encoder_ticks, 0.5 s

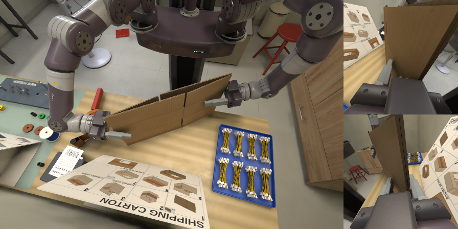R joints 18 79 1 63 -118 -96 35, 517 -130 163, -14 97 -20, 99 14 -2, 45. L joints 35 44 36 108 -110 -75 -8, 330 132 163, 22 -95 -21, -97 -23 0, 45. Torso joints 733. Base. Camera 709 68 680, -47 -10 -88, -19 98 -1
2253,2943,2055,2766,707,958,2442,45,2449,2546,2460,3281,796,1196,1954,45,733,0,0,2048

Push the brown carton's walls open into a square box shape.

2316,2886,2092,2848,667,968,2376,45,2400,2591,2389,3182,763,1155,2072,45,733,0,0,2048
